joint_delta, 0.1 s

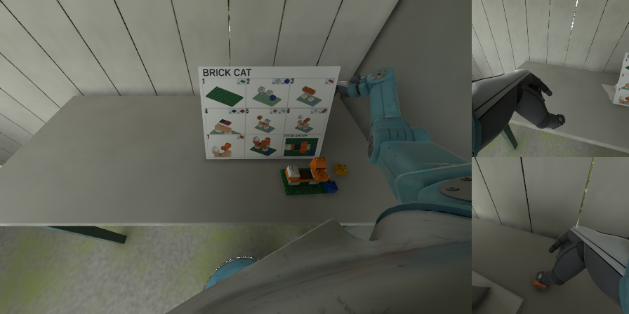R joints 48 48 20 45 68 -74 -12, 578 -588 69, 24 59 -77, 92 -38 0, 34, tips 15 13 124, 15 81 125, 6 43 74. L joints 64 110 -58 121 139 -32 8, 440 355 230, 6 -71 -70, -100 -9 0, 34, tips 15 -13 124, 15 -80 125, 6 -44 74. Torso joints 194. Base. Camera 184 -31 486, 53 -25 -81, -43 -90 0

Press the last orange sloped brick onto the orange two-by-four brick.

R442491526537513505495501t500500500m500500500 L500500500500500500500501t500501500i500499500m500500500 B500500500
